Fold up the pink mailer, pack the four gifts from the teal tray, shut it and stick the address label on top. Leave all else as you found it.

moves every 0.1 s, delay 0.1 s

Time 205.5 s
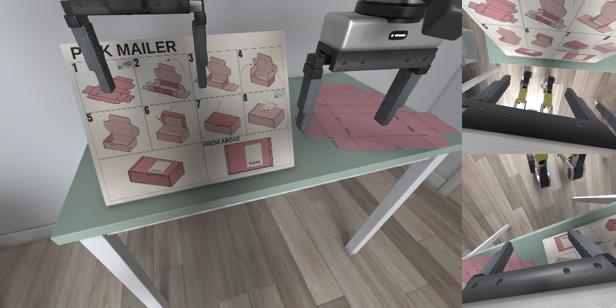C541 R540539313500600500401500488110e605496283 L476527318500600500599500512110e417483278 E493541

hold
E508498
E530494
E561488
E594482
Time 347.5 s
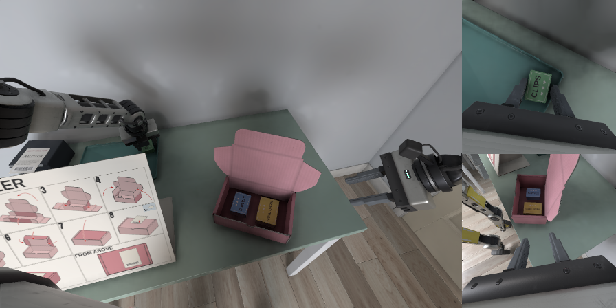C549 R570604311439577519509483598040e624552232 L423641383486594531590500543048e414545311 E512550

hold
L500500500500500500497
hold
L500500500500500500497
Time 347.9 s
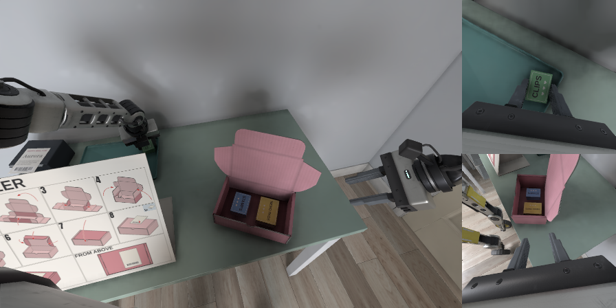C549 R570604311439577519509483598040e624552232 L423641383486594531590500543041e414545311 E512550

hold
L500500500500500500497
hold
L500500500500500500497
L500500500500500500497
L500500500500500500497
L500500500500500500497
L500500500500500500497
L499500500500500500497
L499500500500500500497
L499500500500500500497
L500500500500500500497
L500500500500500500497
L500500500500500500497
L501489500500500500497
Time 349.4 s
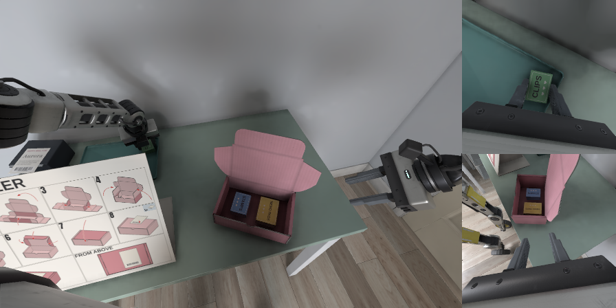C549 R569604311439577519509483598040e624552232 L422641383486594531590500543041e414545311 E512550

L503469499500500500497
L515457494
L533458485
L547464478
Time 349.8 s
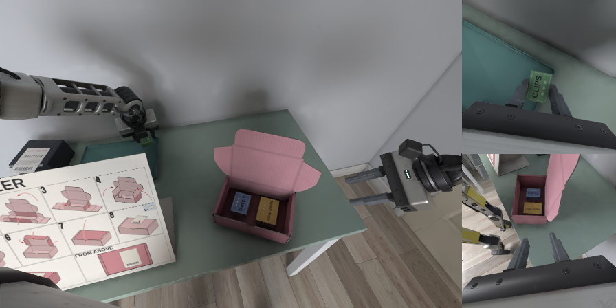C549 R570604311439577519509483598040e624552232 L430626380486594532591499542041e408535310 E512550

L552467475
L554471472e509481507
L554475468e513482507
L552480462499502500500
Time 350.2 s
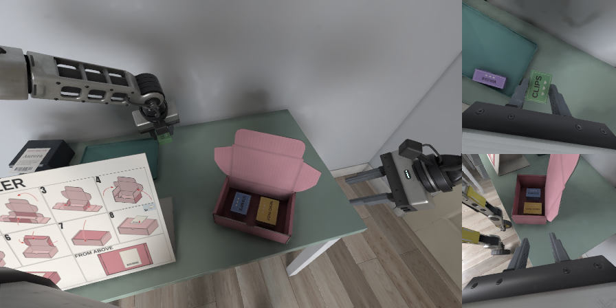C549 R569604311439577519509483598040e624552232 L452613367486594532591500543041e410526312 E512550

L550486457499503500500
L548491453500503500500
L546495450500503500500
L546497450500504500500
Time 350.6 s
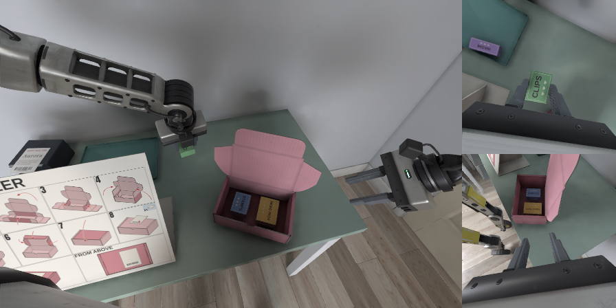C549 R569604311439577519509483598040e624552232 L473608347487594532592500538041e417523315 E512550

L547499451499506500500
L550502455499510500500
L554506461500515500500e550507511
L560511469500521500500e554507509
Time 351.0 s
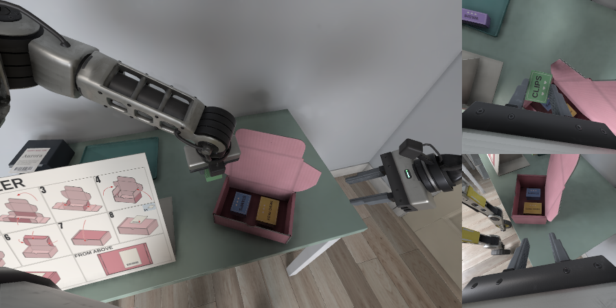C549 R570604311439577519509483598040e624552232 L494609328491594534597500524041e435526320 E512550

L563515476500527500500
L565518480499531500500
L565518482499532499500
L551514487500525499500
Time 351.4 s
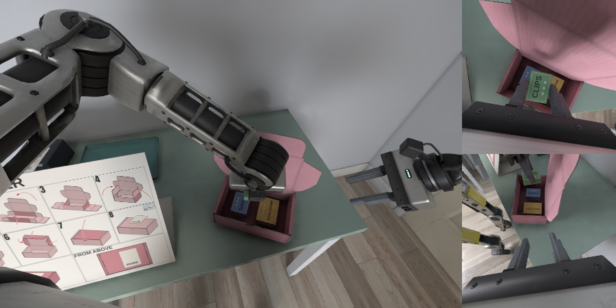C549 R570603311439577519509483598040e624552232 L522616318506594533598501482041e458531320 E512550

L525507494500512499500
L505502500500503499500
hold
hold
